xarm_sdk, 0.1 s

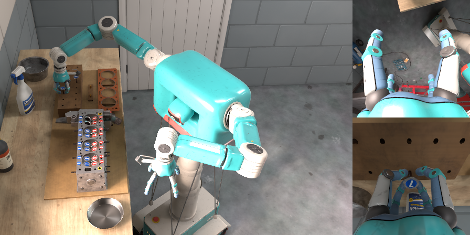R 373 -632 101, 1 0 -100, 98 21 1, 26, tips 0 -18 123, 21 0 123, 0 21 123, -20 0 123. L 460 277 311, 0 0 -100, 0 -100 0, 126, tips 0 73 123, 73 0 123, 0 -73 123, -73 0 123. Base. Camera 1070 910 1441, -52 -52 -68, -75 66 8
right.set_servo_cartesian([372.9, -632.1, 101.0, 179.2, 0.0, 101.9])
right.set_gripper_position(172)
right.move_thumb(0.0, -17.9, 123.0)
right.move_index(21.3, 0.0, 123.0)
right.move_middle(0.0, 21.0, 123.0)
right.move_ring(-19.6, 0.0, 123.1)
left.set_servo_cartesian([459.9, 277.4, 311.1, 180.0, 0.1, 0.1])
left.set_gripper_position(850)
left.move_thumb(0.0, 72.7, 123.1)
left.move_index(72.8, 0.0, 123.1)
left.move_middle(0.0, -72.8, 123.1)
left.move_ring(-72.8, 0.0, 123.1)
base.move(0.0, 0.0, 0.0)

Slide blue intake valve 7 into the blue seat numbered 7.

right.set_servo_cartesian([372.8, -631.7, 102.7, 179.2, 0.0, 101.9])
right.set_gripper_position(113)
right.move_thumb(0.0, -12.9, 123.0)
right.move_index(16.2, 0.0, 123.0)
right.move_middle(0.0, 16.0, 123.0)
right.move_ring(-14.6, 0.0, 123.0)
left.set_servo_cartesian([460.0, 277.5, 311.1, 180.0, 0.1, 0.1])
base.move(0.2, 0.0, 0.0)
